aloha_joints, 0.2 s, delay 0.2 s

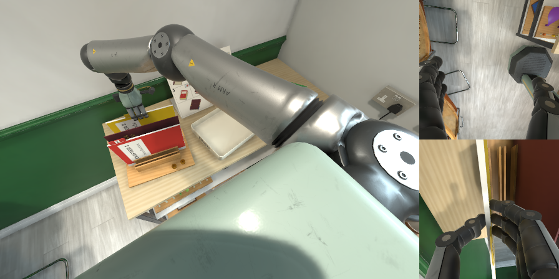R joints 96 -12 -134 37 -63 39 -23, 680 -18 999, 1 0 -100, -98 18 -1, 1, tips 0 -11 145, 23 8 146, 0 8 147, -23 8 147. L joints 138 11 120 107 39 35 -121, 389 580 1131, 0 0 -100, 0 -100 0, 126, tips 0 76 145, 23 -74 147, 0 -74 147, -23 -74 147. Torso joints 840. Base. Head -32 58. Camera 115 -33 1551, 44 -28 -85, -52 -85 0
[2.406, 0.191, 2.089, 1.860, 0.674, 0.603, -2.113, 1.00, 0.000, 0.076, 0.145, 0.023, -0.074, 0.147, 0.000, -0.074, 0.147, -0.023, -0.074, 0.147, 1.684, -0.204, -2.342, 0.650, -1.106, 0.675, -0.408, 0.01, 0.000, -0.011, 0.145, 0.023, 0.008, 0.146, 0.000, 0.008, 0.147, -0.023, 0.008, 0.147, 0.840, 0.000, 0.000, 0.000, -0.551, 1.017]

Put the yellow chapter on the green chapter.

[2.407, 0.190, 2.088, 1.863, 0.675, 0.601, -2.115, 1.00, 0.000, 0.076, 0.145, 0.023, -0.074, 0.147, 0.000, -0.074, 0.147, -0.023, -0.074, 0.147, 1.741, -0.165, -2.298, 0.723, -1.139, 0.655, -0.410, 0.00, 0.000, 0.015, 0.130, 0.023, -0.005, 0.140, 0.000, -0.007, 0.140, -0.023, -0.006, 0.141, 0.840, 0.000, 0.000, 0.000, -0.549, 1.017]
